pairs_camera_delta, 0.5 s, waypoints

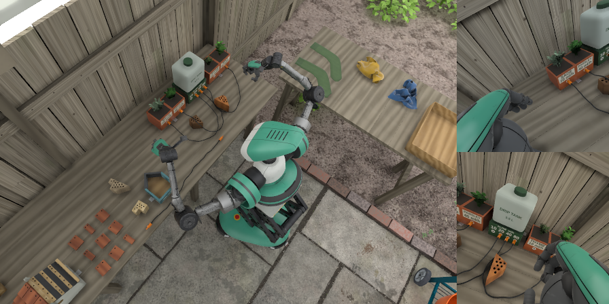R 119 -426 1719, -23 55 80, -72 -65 24, 17, tips 17 24 106, 17 70 108, 6 43 75, -10 40 66, -22 39 59. L -301 -10 1494, 9 27 96, 72 65 -25, 96, tips 15 12 123, 21 -106 124, 4 -106 125, -13 -107 122, -28 -104 102. Base. Camera 1678, 8 -42 -91

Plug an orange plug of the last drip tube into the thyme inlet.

R: position x=+1 y=+1 z=-1 rotation rx=+0.1 ry=-0.1 rz=+0.1 grip=+1 thumb thumb_x=+0 thumb_y=+0 thumb_z=+0 index index_x=+1 index_y=+1 index_z=+0 middle middle_x=+0 middle_y=+0 middle_z=+0 ring ring_x=+0 ring_y=+0 ring_z=-1 little little_x=+0 little_y=+0 little_z=+0 | L: position x=+1 y=+1 z=-1 rotation rx=-0.1 ry=-0.5 rz=+0.1 | base forward=-95 left=-14 turn_left=-15.7
